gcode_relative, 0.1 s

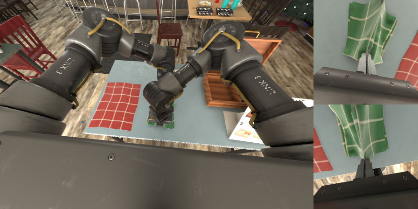R 325 9 92, 11 1 -99, -1 -100 -1, 2. L 475 3 90, -12 0 -99, 0 100 0, 3. Base. Head 6 60. Camera 117 7 657, 49 5 -87, 10 -100 0

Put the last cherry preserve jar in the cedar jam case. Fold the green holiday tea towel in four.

T1 G91 G1 X2.8 Y0.3 Z5.1 A0.0 B0.0 C0.0 S0.0
T2 G91 G1 X2.8 Y0.2 Z4.8 A0.0 B0.0 C0.0 S0.0
